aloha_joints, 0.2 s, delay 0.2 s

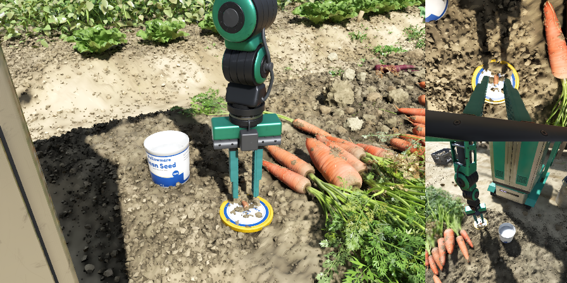R joints -6 102 -6 74 -6 4 -37, 760 -40 153, 0 0 -100, 71 -70 0, 32. Camera 296 -369 585, 65 59 -48, 65 -76 -4
[-0.108, 1.780, -0.103, 1.286, -0.098, 0.065, -0.652, 0.25]

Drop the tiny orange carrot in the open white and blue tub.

[-0.103, 1.856, -0.100, 1.182, -0.093, 0.091, -0.645, 0.25]
